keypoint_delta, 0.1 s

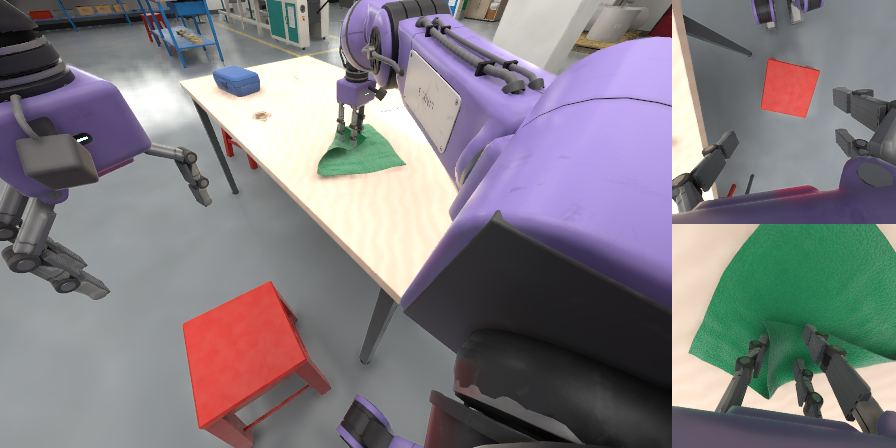R 57 385 738, 0 100 0, -70 0 -72, 44. L -220 222 179, 0 100 0, -57 0 -82, 128. Camera 1166, 0 75 66, 100 0 0

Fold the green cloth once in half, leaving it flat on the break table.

R500500500493500493507500507
